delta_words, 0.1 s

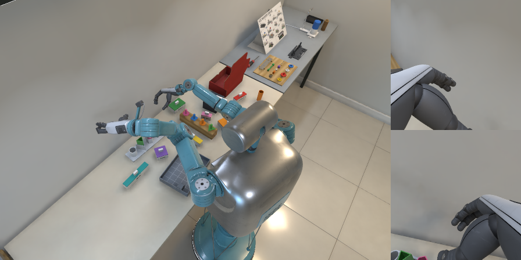R -172 1125 1051, -47 71 -52, -75 0 67, 50, tips 15 14 124, 21 79 125, 4 79 125. L -315 839 687, -40 53 75, 88 0 47, 96, tips 15 12 123, 21 -106 124, 4 -106 125. Base. Camera 1381, 3 79 61, 100 -3 0

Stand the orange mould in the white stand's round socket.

R up 1 tipaway 0 open 1t500500500i500500500m500500500 L up 1 near 1 tipaway 0 B500500500
